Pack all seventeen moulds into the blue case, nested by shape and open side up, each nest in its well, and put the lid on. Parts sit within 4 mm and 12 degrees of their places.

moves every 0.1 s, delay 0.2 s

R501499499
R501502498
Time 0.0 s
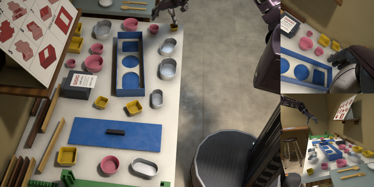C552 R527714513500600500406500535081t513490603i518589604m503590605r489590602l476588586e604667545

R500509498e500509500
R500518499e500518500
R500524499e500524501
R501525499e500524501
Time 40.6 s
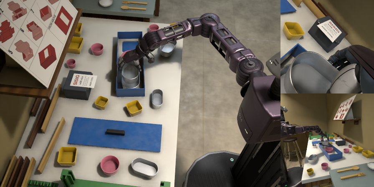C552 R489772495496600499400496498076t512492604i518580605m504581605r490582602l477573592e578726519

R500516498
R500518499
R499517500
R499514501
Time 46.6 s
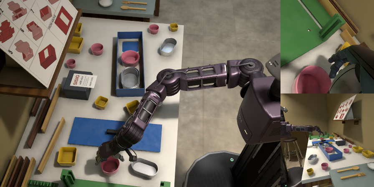C552 R471783384500600500401500487064t513488603i514590604m504541578r491538579l480546583e530735445

Ri499500500m501499495
Rr500500498l500500497
R501504500
R501508500500499500500
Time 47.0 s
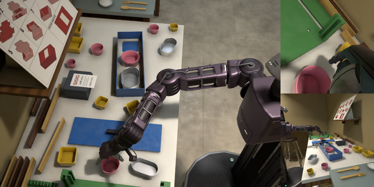C552 R471783384500600500401500487061t513490603i513589604m505537563r491534556l482532551e530735445

R501512500
R501512500
R501509500
R501506499
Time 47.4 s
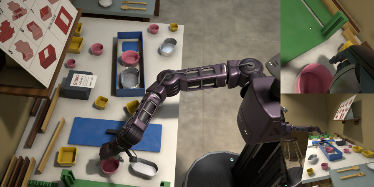C552 R471787384500600500401500486061t513490603i513589604m505536562r491533555l482532551e530738445

hold
hold
R501499500
hold
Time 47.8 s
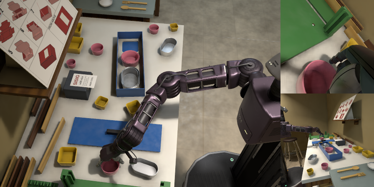C552 R471789384500600500401500486061t513490603i513589604m505536562r491533555l482532551e530739445

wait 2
R501500499t500511501i500488501
hold
Rt500514501i500487501
Rt500504501i500496501
Rt500511502i500488502m500500498r500501498l501501498
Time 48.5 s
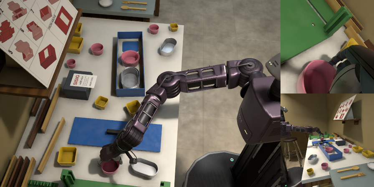C552 R471789384500600500401500486049t513497604i513581604m505536562r491533555l482532551e530739445

R501499500t501519502i501479502m500500497r500500497
R501495502t501522501i501479501l501500498
R502489505t500523501i501478501m500500497r500500498l501500498
R503482513r500500498l501500498e498487516
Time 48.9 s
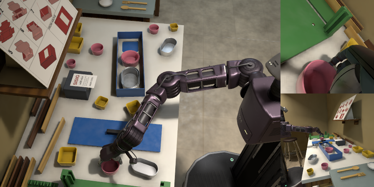C552 R471788384500600500401500486049t513497605i512580605m505536559r491534553l482533549e530738446

R504477523m500500497r500500498
R505474535500499500500r500500498l500500498
R506475543500498500500
R507481549t502522501m500500498r500501498l500500498
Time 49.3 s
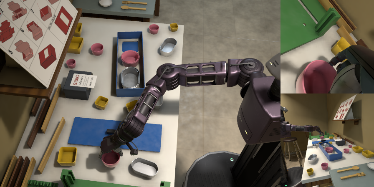C552 R472780394500600500401500485049t512497605i512580606m506536556r492534551l482533546e530733456

R507489552501499500500
R507493553501498500500e516494547
R507495553m500501498r500501498l500501499e520494547
R507495553500498500500e522494544
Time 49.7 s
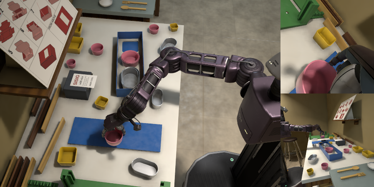C552 R475774415499600500401499483049t513497605i512580606m506536554r492534549l482533545e535730477

R507494552
R508494552500499499500
R508494552500498499500r500501499l500501499
R507494552
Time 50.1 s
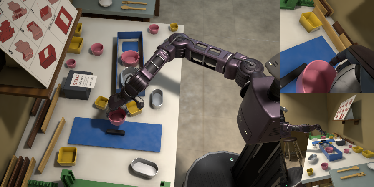C552 R477772438500600500402500481049t513497605i512580606m506537553r492535547l482534544e545729494

R507495553501499500500
R507495552501499500500
R507496553500498500500
R507498552500498500500
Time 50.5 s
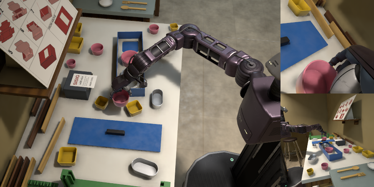C552 R480770461500600500402500479049t513497605i512580606m506537553r492536547l481535543e557728507

R507499553e525496517
R507499553501499500500e524494515
R507499553501498500500
R507500552
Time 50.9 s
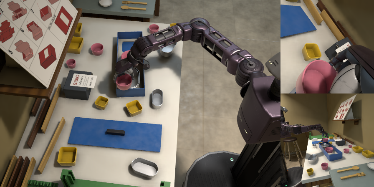C552 R483770484500600500403500476049t513497605i512580606m506537553r492536547l481535543e568726514

R507501553500499500500
R507502552500498500500
R507503551
R506503547501499500500
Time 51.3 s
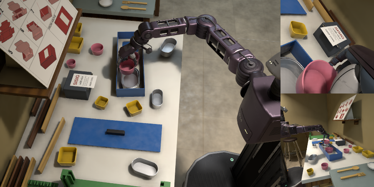C552 R486770507500600500403500474049t513497605i512580606m506537553r492536547l481535543e574726517

R506502541501499500500
R505502533
R504501525501499500500
R502501517
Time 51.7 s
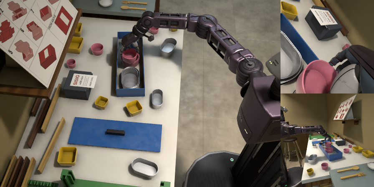C552 R488772525500600500404500473049t513497605i512580606m506537553r492536547l481535543e574727517

R501500510
R501500504
R501499500
R501499499500500500500
